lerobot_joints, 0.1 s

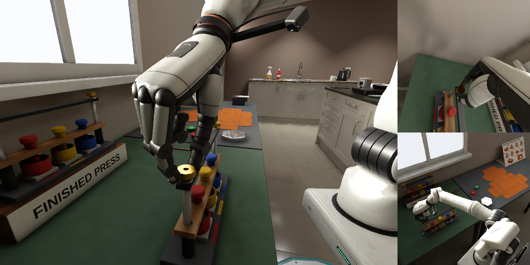R joints -11 -6 107 12 59 -66, 541 190 193, 1 0 -100, 67 75 0, 10, tips 19 45 177, 23 89 178, 9 63 98, -14 59 88, -31 57 79. Torso joints 411. Base. Camera 509 453 337, 4 -94 -33, -100 -4 0
{"j1.pos": -10.6, "j2.pos": -5.9, "j3.pos": 107.4, "j4.pos": 12.2, "j5.pos": 59.4, "j6.pos": -66.2, "grip.pos": 7, "thumb_x.pos": 18.8, "thumb_y.pos": 44.8, "thumb_z.pos": 177.1, "index_x.pos": 22.5, "index_y.pos": 89.4, "index_z.pos": 177.8, "middle_x.pos": 9.4, "middle_y.pos": 62.9, "middle_z.pos": 98.1, "ring_x.pos": -13.8, "ring_y.pos": 58.7, "ring_z.pos": 87.6, "little_x.pos": -30.9, "little_y.pos": 57.4, "little_z.pos": 78.9, "t1.pos": 410.8, "forward.pos": 0.0, "left.pos": 0.0, "turn_left.pos": 0.0}

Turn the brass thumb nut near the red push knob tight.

{"j1.pos": -10.7, "j2.pos": -5.9, "j3.pos": 107.3, "j4.pos": 12.1, "j5.pos": 59.4, "j6.pos": -66.0, "grip.pos": 12, "thumb_x.pos": 19.7, "thumb_y.pos": 40.6, "thumb_z.pos": 177.1, "index_x.pos": 22.5, "index_y.pos": 94.5, "index_z.pos": 177.9, "middle_x.pos": 9.4, "middle_y.pos": 62.8, "middle_z.pos": 97.4, "ring_x.pos": -13.9, "ring_y.pos": 58.8, "ring_z.pos": 87.1, "little_x.pos": -30.6, "little_y.pos": 57.4, "little_z.pos": 78.8, "t1.pos": 410.8, "forward.pos": 0.0, "left.pos": 0.1, "turn_left.pos": 0.0}
